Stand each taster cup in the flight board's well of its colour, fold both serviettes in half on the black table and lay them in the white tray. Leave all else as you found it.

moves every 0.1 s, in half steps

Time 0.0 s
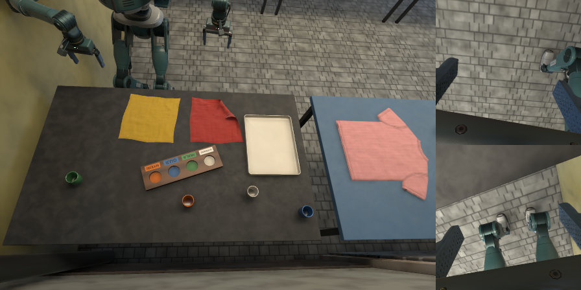C565 R369709445501600500401501511110e305664485 L516706485501600500401501511110e520654560

hold
E490502
E467507
E440513
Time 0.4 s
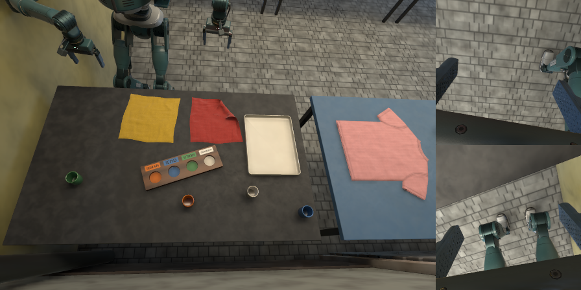C565 R369709445501600500401501511110e305664485 L516706485501600500401501511110e520654560

E424517
E430515
hold
hold
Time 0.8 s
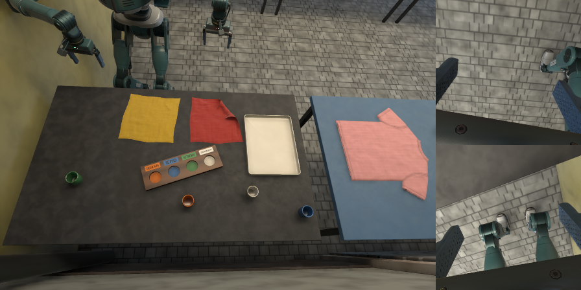C565 R369709445501600500401501511110e305664485 L516706485501600500401501511110e520654560

hold
hold
hold
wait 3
B501502500
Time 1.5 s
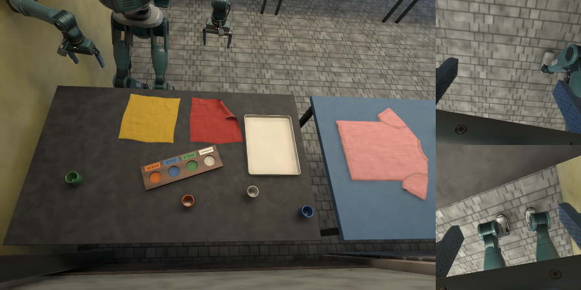C565 R369709445501600500401501511110e305664485 L516706485501600500401501511110e520654560

B502504501
B504506501
B505509501
B506512501
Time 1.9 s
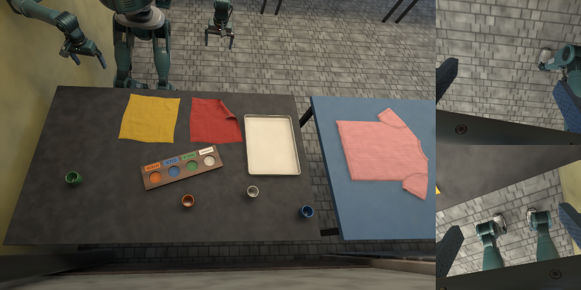C565 R372709443501600500401501511110e308664483 L519706484501600500401501511110e522654559

B507514502
B509516503
B510519503
B511521503
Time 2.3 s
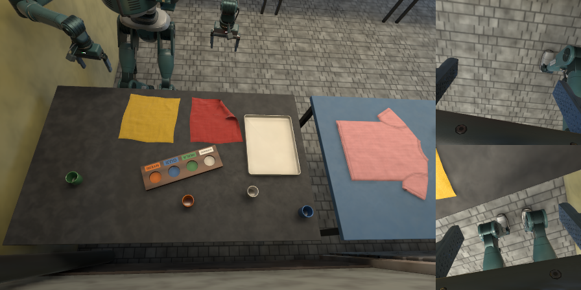C565 R380709438501600500401501510110e315664478 L527706480501600500401501510110e528654555

B512523503
B514525504
B515527504
B515529504
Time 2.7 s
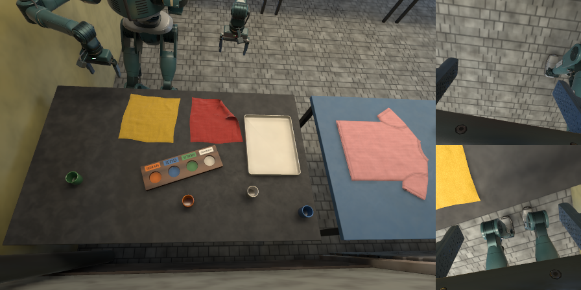C565 R392709430501600500400501509110e326664471 L538706474501600500400501509110e538654550

B516531504
B517532505
B518534505
B519535505
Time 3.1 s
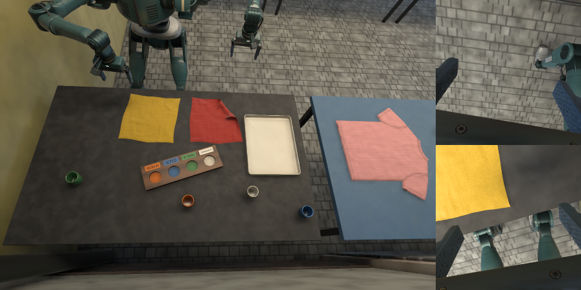C565 R407709422501600500400501508110e340664461 L552706468501600500400501508110e551654543

B520536505
B520537505
B520539505
B521540506
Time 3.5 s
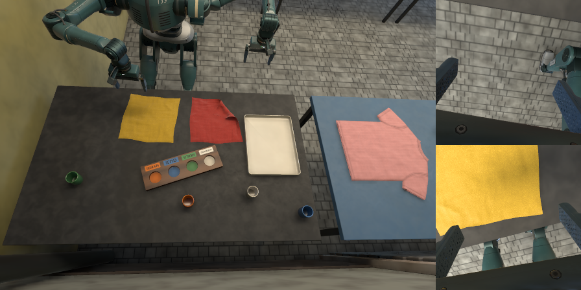C565 R424709412501600500400501506110e356664450 L569706460501600500400501506110e566654535

B521540506
B522540506
B522541506
B522541506
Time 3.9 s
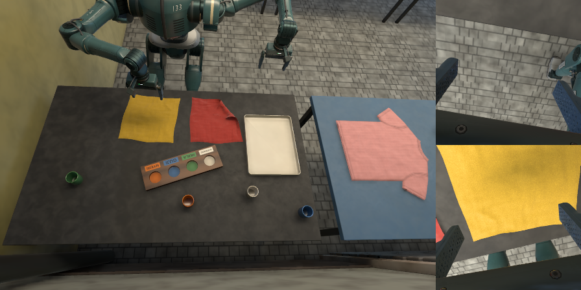C565 R443709401501600500400501504110e374664438 L587706452501600500400501504110e583654527

B522542506
B522541506
B522541506
B521540506
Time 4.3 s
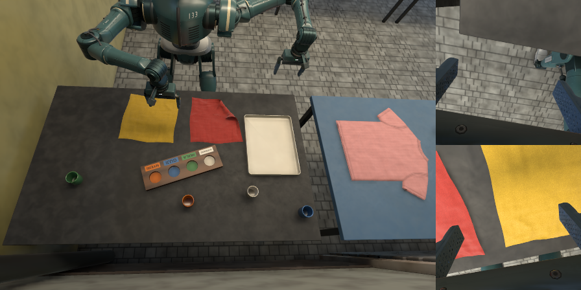C565 R462709391501600500400501503110e393664427 L605706444501600500400501502110e600654520

B521540506
B521539505
B521539505
B520537505
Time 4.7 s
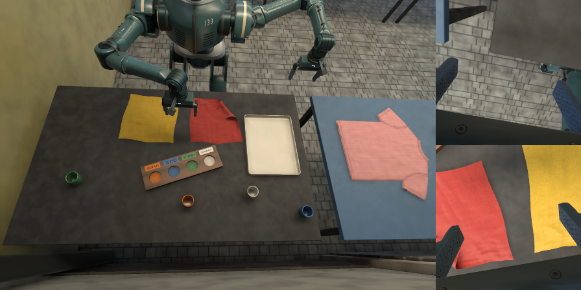C565 R481709381501600500400501501110e411664416 L623706437501600500400501501110e617654512

B519536506
B518535505
B518534505
B517532504
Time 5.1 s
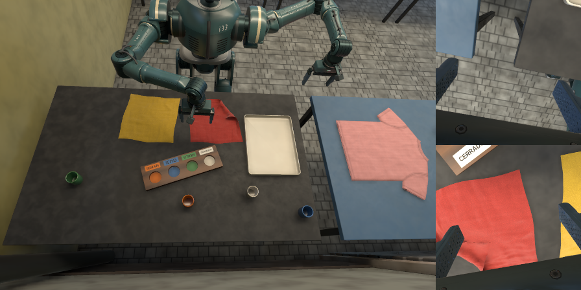C565 R497709373501600500400501499110e427664407 L638706431501600500400501499110e631654506

B516530504
B515528504
B514526504
B513525504
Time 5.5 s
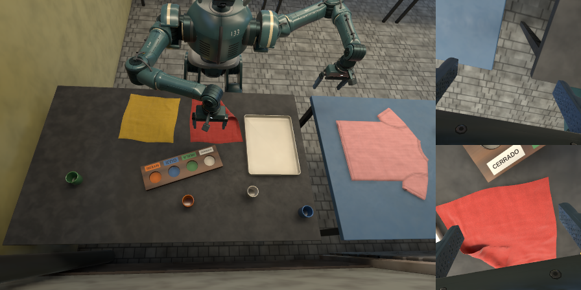C565 R510709367501600500400501498110e440664399 L651706426501600500400501498110e643654501

B512523503
B511520503
B510518503
B509516502
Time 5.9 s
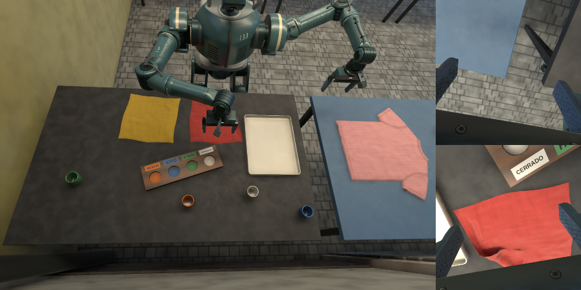C565 R520709362501600500400501497110e450664394 L660706423501600500400501497110e652654498

B507513502
B506510502
B504508501
B503506500
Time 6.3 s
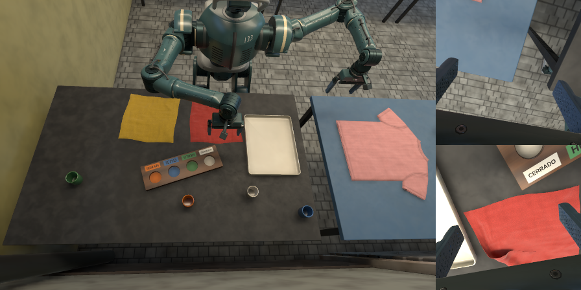C565 R525709360501600500400501497110e456664391 L664706421501600500400501497110e657654496

B502504500
hold
hold
hold
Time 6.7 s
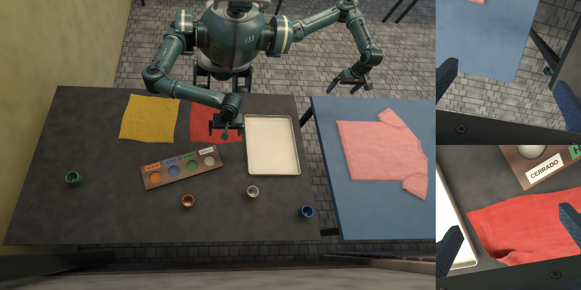C565 R525709360501600500400501497110e457664391 L665706421501600500400501497110e658654495

R485508476494500500496 L475504475496500500500
R468516447486500500489 L450508448492502500495
R452524422482500499500 L432512430492504502500
R447526412478502499493 L426512424490504502497
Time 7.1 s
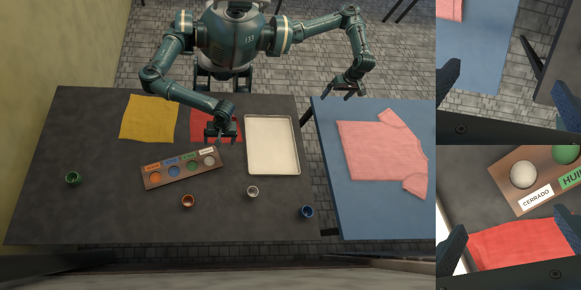C565 R518712348501599490400501497095e453665391 L654708410500600495400500499102e661657489

R445528406476502501500 L424514422488502502500
R445526404474500501493 L422514422488502502497
R443526404474500499500 L424514422490502502500
R443526406474502499493 L424512420488504500500
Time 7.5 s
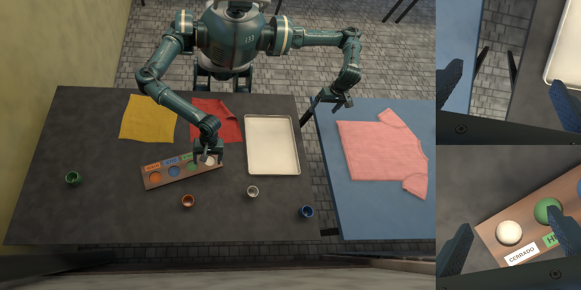C565 R506718327501596472400500498081e449669392 L638711393500599487400500500099e666671470

R443530406476502499500 L424512420488504500500
R445532408476500499500 L422512422488504502495
R447536410476500499500 L422512422488504502500
R451536416478500499500 L422512422488504500497e463548405
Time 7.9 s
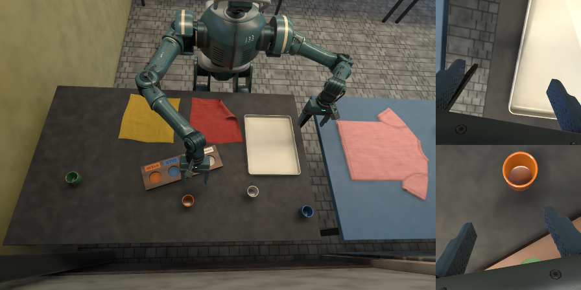C565 R495725308501590456400500498078e448674392 L622713376499598479400500503091e662688447

R462534433484500502500 L422512420488502500500
R473528453488500500500 L422512420490502502497
R487516476 L424514422490504502500
L424512422488504502500
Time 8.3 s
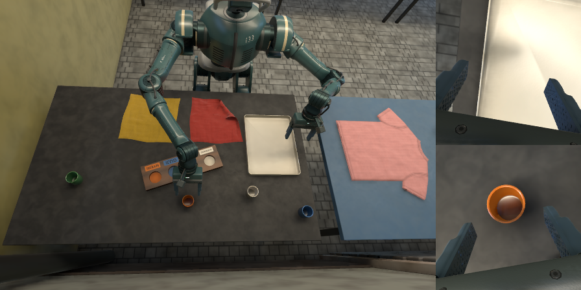C565 R489730299501587450400500498078e450678392 L606716359498596472400500505088e651696428

L424512422488504502500
L422512422488504502495
R500500500 L422512422488502502500
L424512422488502502497
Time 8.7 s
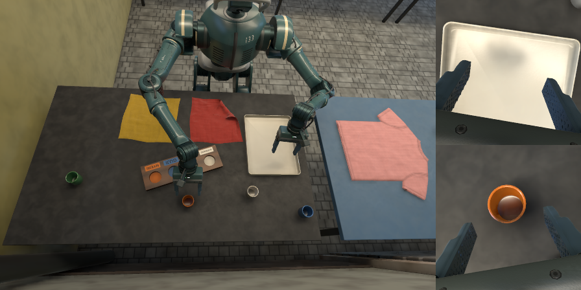C565 R489730300501587450400500498078e450678392 L589719342497593464400499507080e638699414

L424512422488504500500
L424512422486504500497
L424516422486504502500
L426522422488504502500
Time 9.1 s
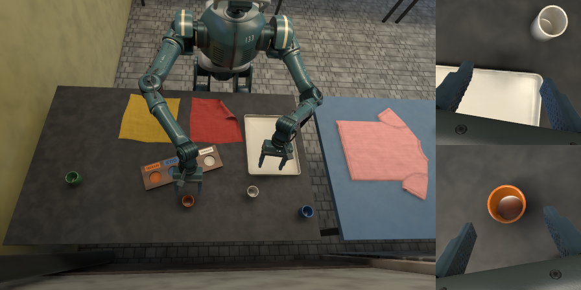C565 R490730300501587450400500498078e450678392 L573722325496590457401500510077e623699403

L428528424490502502500
L434532430490502502500
L448532444492502502500
L463526459494502500500
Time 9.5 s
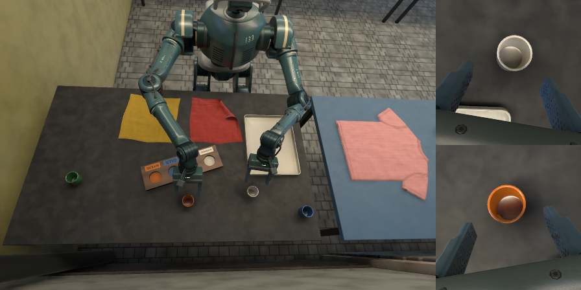C565 R490730300501587450400500498078e450678392 L560728312494587452401500512077e607699397

L481516477
hold
L502502500498500502500
hold
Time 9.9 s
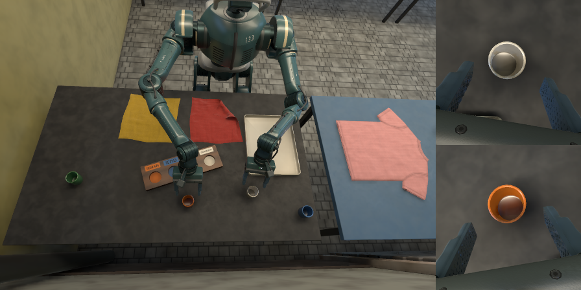C565 R490730300501587450400500498078e450678392 L558730310494587450401500512077e604699397

hold
R501510480 L501510482
R499520460500500500497 L501522464500500500497
R501532454 L499534460
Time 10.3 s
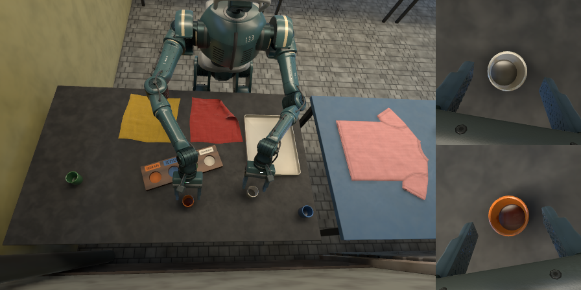C565 R490733294501587450400500498075e455680390 L559733305494587451401500512074e601698396

R499536462 L499540466500500500496
R501540478 L499542480
R498538492 L500538492
R500524498 L500526500
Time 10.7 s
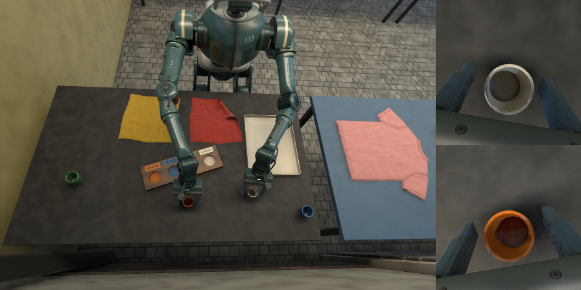C565 R490741290501587450400500498075e465684389 L558741302494587451401500512072e596699395

R500508500500500502497
R500500500500500500497
R500500500500500500497 L500498500500500500497
hold
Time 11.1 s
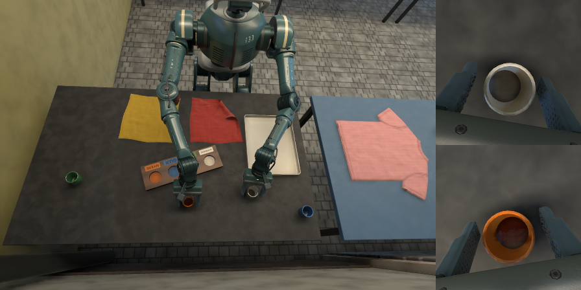C565 R490741290501587450400500498069e466685389 L558742302494587451401500512069e596700396

R500500500500500500497 L500500500500500500497
L500500500
R500500500500500500497 L500500500500500500497
hold
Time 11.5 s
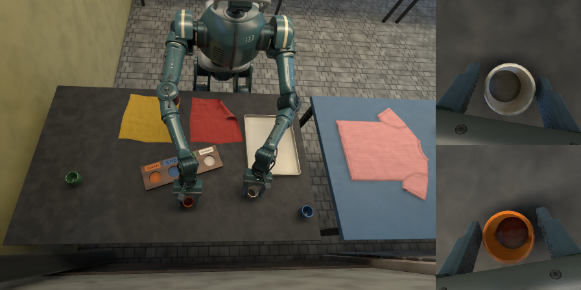C565 R490741290501587450400500498063e466685389 L558742302494587451401500512063e596700396

R500500500500500500497 L500500500500500500497
hold
R500500500500500500497 L500500500500500500497
hold
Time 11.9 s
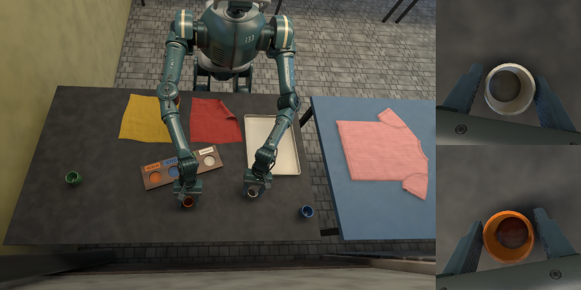C565 R490741290501587450400500498057e466685389 L558742302494587451401500512057e596700396

R500500500500500500497 L500500500500500500497
hold
R500500500500500500497 L500500500500500500497
hold
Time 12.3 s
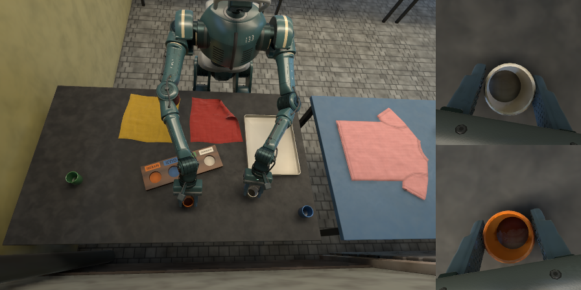C565 R490741290501587450400500498051e466685389 L558742302494587451401500512051e596700396

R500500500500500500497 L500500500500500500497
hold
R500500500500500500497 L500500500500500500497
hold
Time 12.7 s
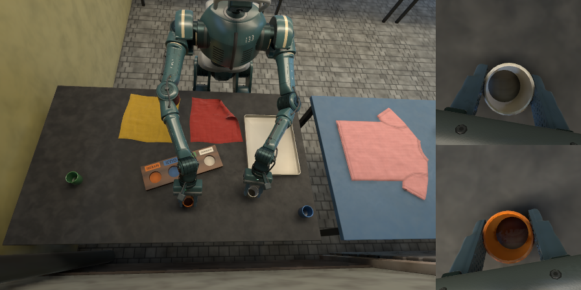C565 R490741290501587450400500498047e466685389 L558742302494587451401500512047e596700396

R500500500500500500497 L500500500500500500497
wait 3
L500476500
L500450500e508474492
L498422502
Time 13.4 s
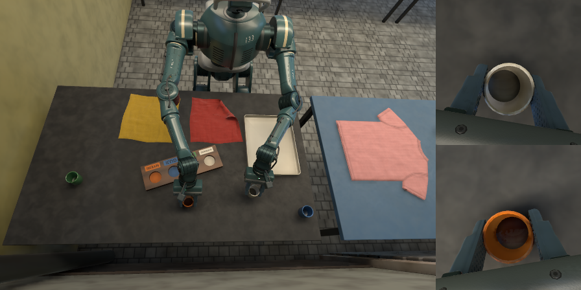C565 R490741290501587450400500498047e466685389 L558735302494587450401500512047e597697395

L494416510
L473432531500496500500
L450458553500494500500
L436480568500492500500
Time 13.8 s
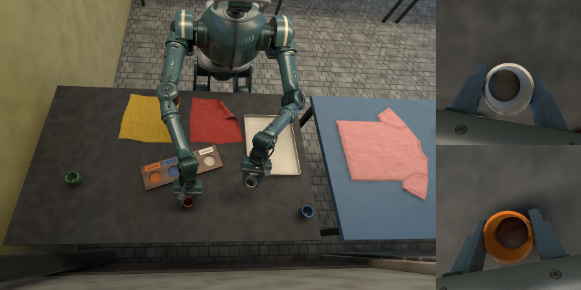C565 R490741290501587450400500498047e466685389 L551722310495586450400500509047e598694394

L434492572500492500500
L432500574500492500500
R500496500 L432500574502492500500e480510501
R500478500 L430498576502492500500
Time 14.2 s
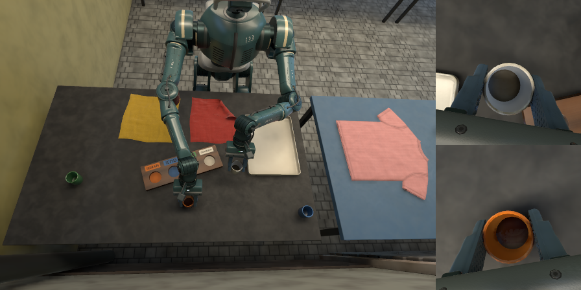C565 R490740290501587450400500498047e466685389 L537721325498587450400500503047e595697395

R500456500 L430496576500494500500
R500434500 L432498574500494500500
R500424500 L434498574502492500500
R500432500 L432502574502492500500
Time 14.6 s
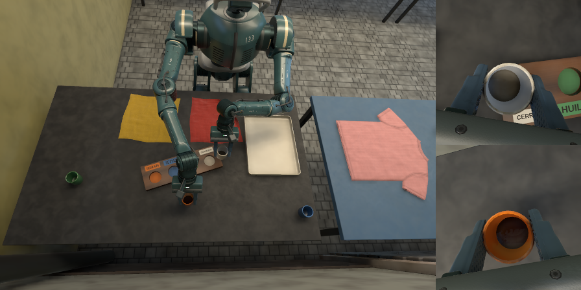C565 R490727290501587450400500498047e463678389 L522721341501587450400500497047e587699395

R500448500 L432506574500492500500
R500472500 L434512570500492500500
L438516566500494500500e452498505
L450518555500496500500e468486499
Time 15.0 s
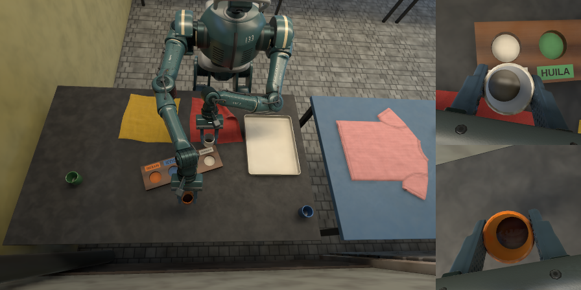C565 R490722290501587450400500498047e463675389 L508723356504586449400500492047e576701397

L465516537e480482497
L483510520502498500500e488490500
Le496496500
hold
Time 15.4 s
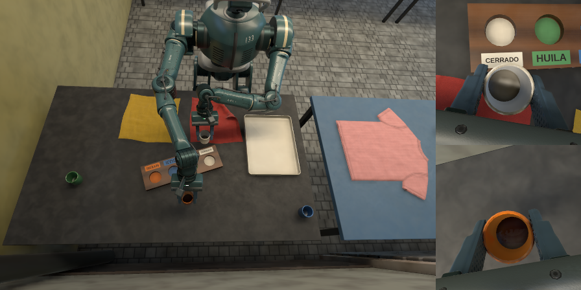C565 R490722290501587450400500498047e463675389 L505725360504587450400500491047e573699396

L500500498
L500500496
L505506480
L513512458
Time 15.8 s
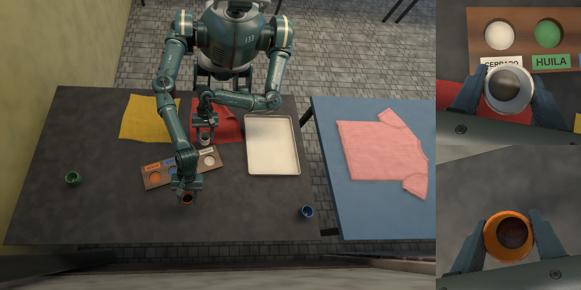C565 R490722290501587450400500498047e463675389 L505726357504587450400500491047e573699396

L520516439
L522518431
L522518433
L520518441
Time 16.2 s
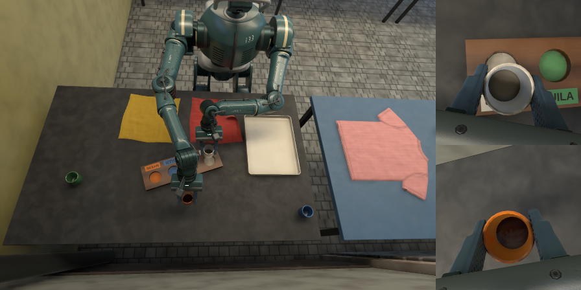C565 R490722290501587450400500498047e463675389 L510730343505587451400500491047e576698396

L511520458
L505524478
L502526494
L502526498
